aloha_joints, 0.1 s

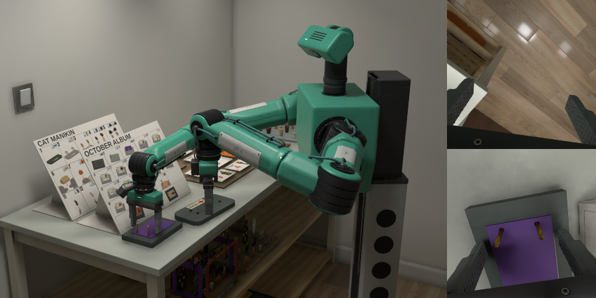R joints 79 -6 -86 55 -102 88 3, 661 129 45, 1 1 -100, 85 -52 0, 85. L joints 110 77 -93 118 102 -102 43, 458 407 251, 0 0 -100, 0 100 0, 110. Torso joints 583. Base. Camera 453 1839 876, -2 -95 -32, -100 2 0
[1.919, 1.340, -1.624, 2.065, 1.778, -1.783, 0.745, 1.00, 1.384, -0.102, -1.495, 0.968, -1.782, 1.530, 0.044, 0.77, 0.583, 0.000, 0.000, 0.000]

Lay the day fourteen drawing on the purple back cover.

[1.920, 1.339, -1.623, 2.066, 1.779, -1.783, 0.747, 1.00, 1.416, -0.053, -1.476, 1.057, -1.759, 1.572, 0.080, 0.76, 0.583, 0.000, 0.000, 0.000]
